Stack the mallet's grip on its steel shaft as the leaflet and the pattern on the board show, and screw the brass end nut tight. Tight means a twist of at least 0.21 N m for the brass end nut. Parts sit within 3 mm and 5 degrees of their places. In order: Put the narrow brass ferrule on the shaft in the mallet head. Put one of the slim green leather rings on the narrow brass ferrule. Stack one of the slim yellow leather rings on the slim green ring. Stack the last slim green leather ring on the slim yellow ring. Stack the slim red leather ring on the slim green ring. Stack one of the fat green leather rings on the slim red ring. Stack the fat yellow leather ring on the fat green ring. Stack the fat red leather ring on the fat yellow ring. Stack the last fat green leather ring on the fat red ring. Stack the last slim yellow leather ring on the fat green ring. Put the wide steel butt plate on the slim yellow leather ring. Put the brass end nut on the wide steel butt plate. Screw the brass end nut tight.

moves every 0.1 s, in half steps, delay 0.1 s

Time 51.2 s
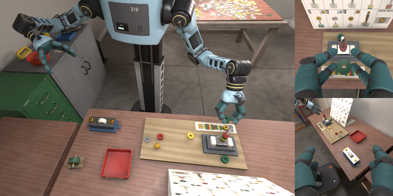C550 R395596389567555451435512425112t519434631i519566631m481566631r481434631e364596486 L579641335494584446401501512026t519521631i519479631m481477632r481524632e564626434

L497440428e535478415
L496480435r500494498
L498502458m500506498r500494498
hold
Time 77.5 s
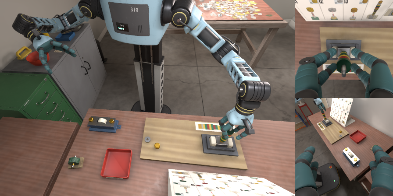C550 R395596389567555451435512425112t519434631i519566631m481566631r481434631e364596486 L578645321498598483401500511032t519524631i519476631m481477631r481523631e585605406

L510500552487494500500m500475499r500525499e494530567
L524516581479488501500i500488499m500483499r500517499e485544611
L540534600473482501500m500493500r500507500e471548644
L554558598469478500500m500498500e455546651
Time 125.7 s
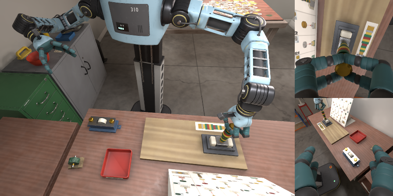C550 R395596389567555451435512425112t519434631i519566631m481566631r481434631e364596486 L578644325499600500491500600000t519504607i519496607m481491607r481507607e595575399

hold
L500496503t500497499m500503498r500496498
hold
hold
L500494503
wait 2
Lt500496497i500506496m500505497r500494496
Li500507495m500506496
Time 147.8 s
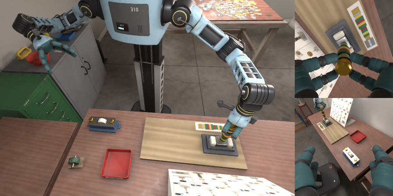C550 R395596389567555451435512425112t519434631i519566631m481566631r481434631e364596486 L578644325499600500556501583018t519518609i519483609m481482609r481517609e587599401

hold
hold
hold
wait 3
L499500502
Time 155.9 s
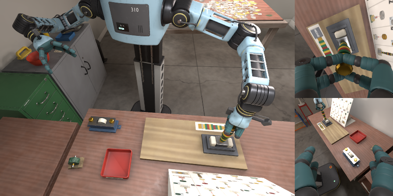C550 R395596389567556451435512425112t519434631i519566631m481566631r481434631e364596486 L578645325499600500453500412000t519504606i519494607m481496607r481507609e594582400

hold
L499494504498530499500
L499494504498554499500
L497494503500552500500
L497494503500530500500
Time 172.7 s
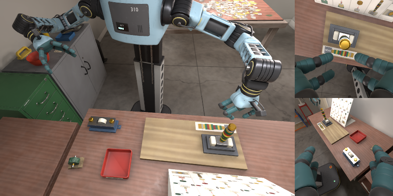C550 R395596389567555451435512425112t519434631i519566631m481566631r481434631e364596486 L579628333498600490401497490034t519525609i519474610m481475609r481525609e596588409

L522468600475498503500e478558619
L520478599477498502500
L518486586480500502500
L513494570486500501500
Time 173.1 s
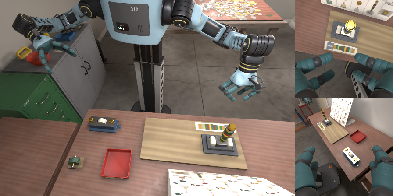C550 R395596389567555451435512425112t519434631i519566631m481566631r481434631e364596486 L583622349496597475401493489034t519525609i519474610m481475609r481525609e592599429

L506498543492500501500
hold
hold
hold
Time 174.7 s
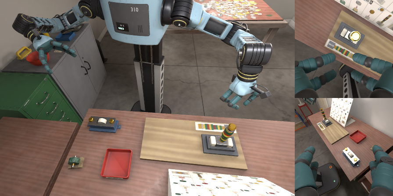C550 R395596389567555451435512425112t519434631i519566631m481566631r481434631e364596486 L581623339507599484408500461027t519522609i519478609m481478609r481521609e596591420

L491516457509472508500
L491518457509470508500
L492520462509470508500
L494524469509470508500
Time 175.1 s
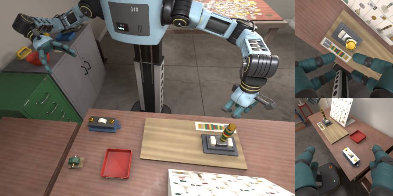C550 R395596389567555451435512425112t519434631i519566631m481566631r481434631e364596486 L580626331505600492416500446027t519522609i519478609m481478609r481522609e597584410

L495528475509470508500
L495532478508470509500
L497534482507474508500
L497534487
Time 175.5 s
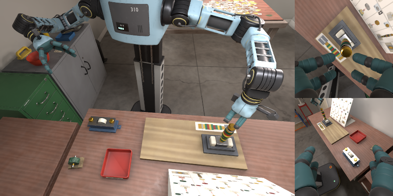C550 R395596389567555451435512425112t519434631i519566631m481566631r481434631e364596486 L579632326501600499427500432027t519522609i519478609m481478609r481522609e597576402

L499536494
L500540500
L500542503
L500538503
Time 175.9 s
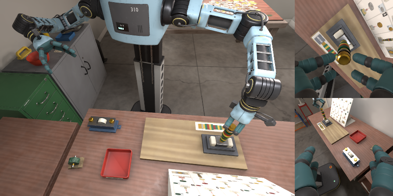C550 R395596389567555451435512425112t519434631i519566631m481566631r481434631e364596486 L579638325500600500430500428027t519522609i519478609m481478609r481522609e596571399

L499532502
L499524502
L500514503
L500506503
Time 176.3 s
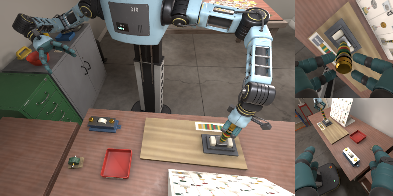C550 R395596389567555451435512425112t519434631i519566631m481566631r481434631e364596486 L578644325500600500430500428027t519522609i519478609m481478609r481522609e595569397

hold
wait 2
Lt500495500i500505500m500505500r500495500
hold
Lt500495500i500505500m500505500r500495500
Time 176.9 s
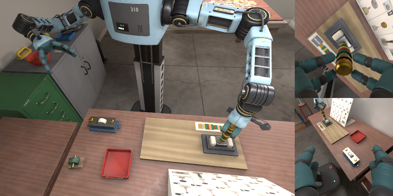C550 R395596389567555451435512425112t519434631i519566631m481566631r481434631e364596486 L579645325499600500430500428026t519521609i519479609m481479609r481521609e595569397

L500498503500502500500t500495500i500505500m500505500r500495500
Lt500495500i500505500m500505500r500495500
L500498503500506500500t500495500i500505500m500505500r500495500
L499498502500530500500t500495500i500505500m500505500r500495500
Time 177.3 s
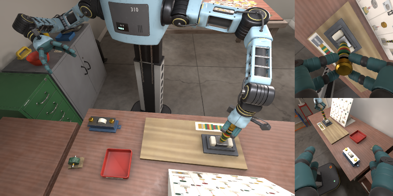C550 R395596389567555451435512425112t519434631i519566631m481566631r481434631e364596486 L579645325499600500430500429013t519514609i519485609m481485609r481515609e595569397

L499498502500552500500t500495500i500505500m500505500r500495500
L500498503500550500500t500501500i500505500m500501500r500495500
Lt500499500i500501500r500499500
Lt500498498i500503497m500503497r500497497
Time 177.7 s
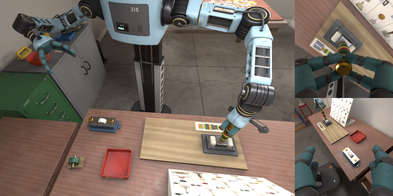C550 R395596389567555451435512425112t519434631i519566631m481566631r481434631e364596486 L578645325499600500416500446004t519510609i519490610m481489609r481510610e595568396

Lt500495497i500506495m500507495r500494495
Lt500495496i500508493m500508494r500492493
Li500507495m500506496
L500496503498516499500i500506496m500506496r500492495
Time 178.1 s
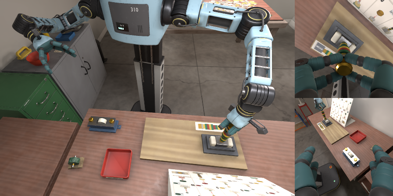C550 R395596389567555451435512425112t519434631i519566631m481566631r481434631e364596486 L579645325499600500414500450001t519508608i519491608m481491608r481510609e595568397

L500496503498544499500t500496498i500504498
L500496503500552500500m500505497r500495497
L497496503500538500500i500504498r500495498
Lt500497498i500506497m500505497r500494497
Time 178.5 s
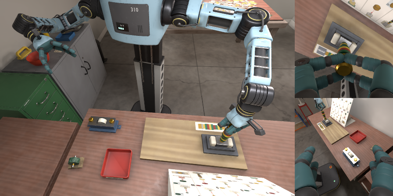C550 R395596389567555451435512425112t519434631i519566631m481566631r481434631e364596486 L579645325500600500406500466000t519506607i519493607m481493607r481507607e595569397

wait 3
Lt500497499m500505497
L497494503
hold
Lt500497498i500506496r500493496
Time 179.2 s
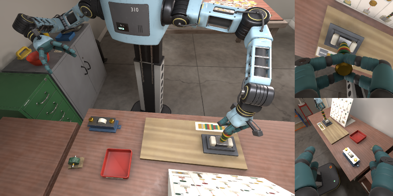C550 R395596389567555451435512425112t519434631i519566631m481566631r481434631e364596486 L579645325500600500404500473000t519504608i519494607m481495607r481506607e595568397

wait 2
L497494503500530500500
L497494503500554500500
L497494503500552500500
hold
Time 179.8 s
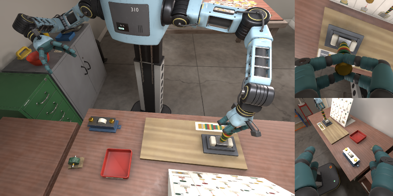C550 R395596389567556451435512425112t519434631i519566631m481566631r481434631e364596486 L578645325500600500401500486000t519503607i519493608m481496607r481506608e595568397

Lt500498499i500508495m500504497
hold
hold
hold
L497496503499532502500
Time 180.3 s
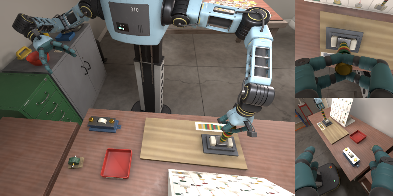C550 R395596389567556451435512425112t519434631i519566631m481566631r481434631e364596486 L578645325500600500400500498000t519501607i519492608m481498607r481507608e595568397

L497496503499556502500
L497496503498554499500
L497494503498532499500
hold
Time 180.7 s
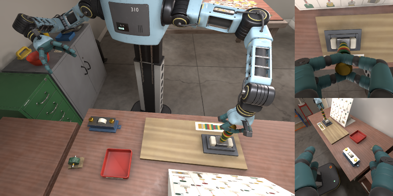C550 R395596389567555451435512425112t519434631i519566631m481566631r481434631e364596486 L578645325499600500402499520000t519501607i519492609m481499607r481507609e595569397

hold
hold
L497496503500532500500
L497496503500556500500
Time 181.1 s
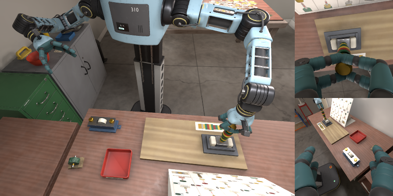C550 R395596389567556451435512425112t519434631i519566631m481566631r481434631e364596486 L578645325499600500403499524000t519501607i519492609m481499607r481507609e595570397

L497496503500554500500t500498498i500511494m500503497r500490494
Lt500499499i500510495m500502498r500491495
Lt500501500i500509496m500500499r500491496
Li500508497m500499500r500491497
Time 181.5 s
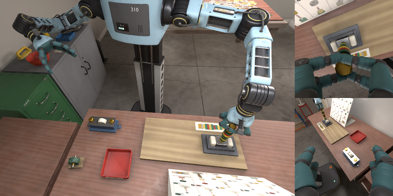C550 R395596389567555451435512425112t519434631i519566631m481566631r481434631e364596486 L579645325499600500411499546000t519500607i519491609m481500607r481509610e595569397

hold
Lt500502501m500498500r500491496
L497496503498502499500t500504501i500506497m500496500r500493495
L497496503500488500500t500513502i500497499m500487502r500501497
L497496503500474500500t500521503i500488500m500477503r500511498
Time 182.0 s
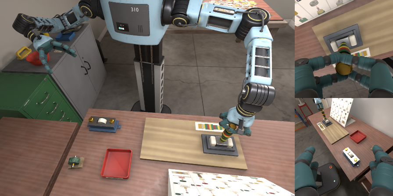C550 R395596389567555451435512425112t519434631i519566631m481566631r481434631e364596486 L579645325499600500411499546000t519500607i519490610m481501607r481511612e595569397

L497494503500466500500t500524503i500484501m500478503r500514498
L496494505498464499500t500523504m500475504
L499498504500462500500i500492500m500480500
L500500503500468500500t500503500m500491500
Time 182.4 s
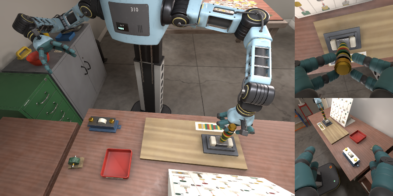C550 R395596389567555451435512425112t519434631i519566631m481566631r481434631e364596486 L578644325499600500404499528029t519523610i519477610m481481610r481522610e595570397

L502500501500480500500m500498500
Lm500499500r500501500
Lm500500501
Lm500500501
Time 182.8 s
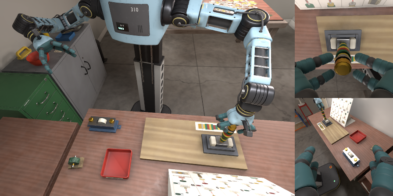C550 R395596389567555451435512425112t519434631i519566631m481566631r481434631e364596486 L578645325499600500401499514035t519526610i519475610m481475609r481525610e595570397

Lm500500501
Lm500500499
Lm500500499
hold
L502500504
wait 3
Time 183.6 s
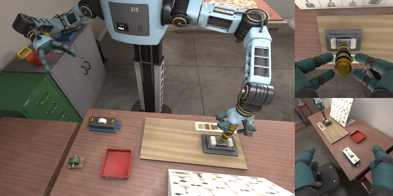C550 R395596389567555451435512425112t519434631i519566631m481566631r481434631e364596486 L578645325499600500401499514035t519526610i519475610m481475609r481525610e595570397

L500482503501500498500
L499464504
L499438514497500500500
L503424528493500502500
L508418550487500503500
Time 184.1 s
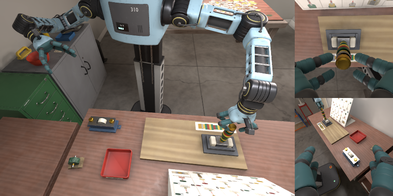C550 R395596389567555451435512425112t519434631i519566631m481566631r481434631e364596486 L578640325500600499401500514035t519526610i519475610m481475609r481525610e596574400

L514424568483500502500
L518438586477500502500
L520454596475498503500e482578611
L519470600476498504500e480556623
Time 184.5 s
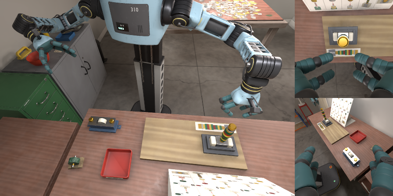C550 R395596389567555451435512425112t519434631i519566631m481566631r481434631e364596486 L580627335497599489401499515035t519526610i519475610m481475609r481525610e596590414

L520480599477498502500e474542621
L518488586480500502500e470534607
L515492571483500502500
L509498543
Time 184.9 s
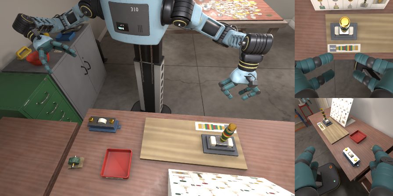C550 R395596389567555451435512425112t519434631i519566631m481566631r481434631e364596486 L583622350495596474401499514035t519526610i519475610m481475609r481525610e591600435

L504500521
hold
hold
hold
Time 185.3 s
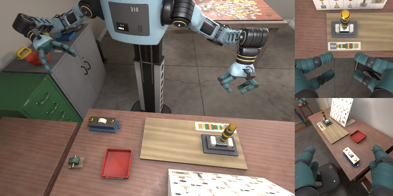C550 R395596389567555451435512425112t519434631i519566631m481566631r481434631e364596486 L584622356495595469401499514035t519526610i519475610m481475609r481525610e588603441

hold
hold
hold
hold
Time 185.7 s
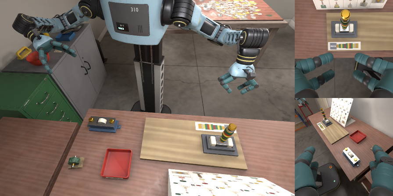C550 R395596389567555451435512425112t519434631i519566631m481566631r481434631e364596486 L584622356495595470401499514035t519526610i519475610m481475609r481525610e588602441

hold
hold
hold
hold
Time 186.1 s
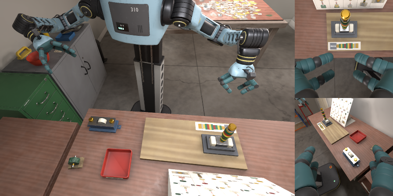C550 R395596389567555451435512425112t519434631i519566631m481566631r481434631e364596486 L584622356495595470401499514035t519526610i519475610m481475609r481525610e588602441

done
